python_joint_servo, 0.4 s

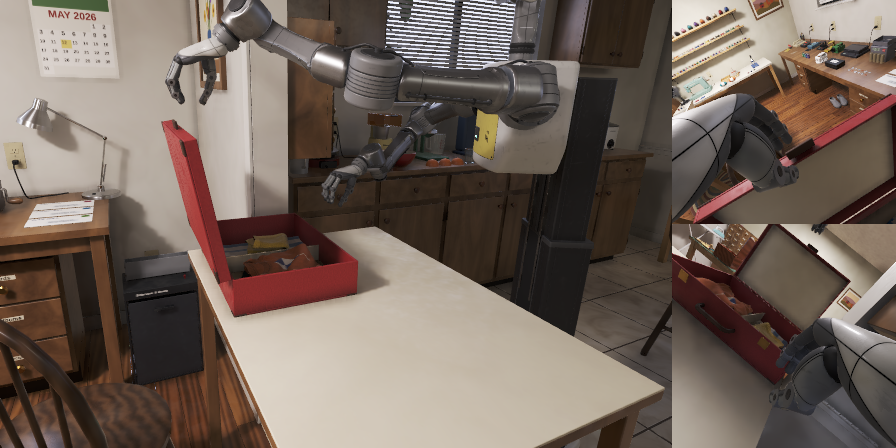R joints 30 73 -70 114 -28 -11 92, 549 -224 130, 29 26 -92, 69 61 39, 32, tips 15 27 134, 24 75 136, 7 75 135, -11 75 132. L joints 83 43 -53 71 50 -78 68, 874 215 484, 19 -17 -97, -92 -37 -11, 32, tips 15 -26 134, 25 -75 135, 6 -74 135, -12 -75 132. Torso joints 792. Base. Camera 473 1286 522, 5 -95 -30, -100 -6 3
right.servo_j([0.519, 1.275, -1.215, 1.981, -0.483, -0.185, 1.606])
right.gripper.move(0.032)
right.move_thumb(0.015, 0.027, 0.134)
right.move_index(0.024, 0.075, 0.136)
right.move_middle(0.007, 0.075, 0.135)
right.move_ring(-0.011, 0.075, 0.132)
left.servo_j([1.442, 0.744, -0.920, 1.243, 0.877, -1.361, 1.191])
left.gripper.move(0.032)
left.move_thumb(0.015, -0.026, 0.134)
left.move_index(0.025, -0.075, 0.135)
left.move_middle(0.006, -0.074, 0.135)
left.move_ring(-0.012, -0.075, 0.132)
torso.move(0.792)
base.move(0.000, 0.000, 0.000)

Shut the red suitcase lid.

right.servo_j([0.323, 1.243, -1.018, 1.940, -0.560, -0.071, 1.571])
right.move_thumb(0.015, 0.026, 0.135)
left.servo_j([1.498, 0.637, -0.955, 1.009, 0.843, -1.334, 1.219])
left.move_thumb(0.015, -0.027, 0.134)
left.move_middle(0.006, -0.075, 0.135)
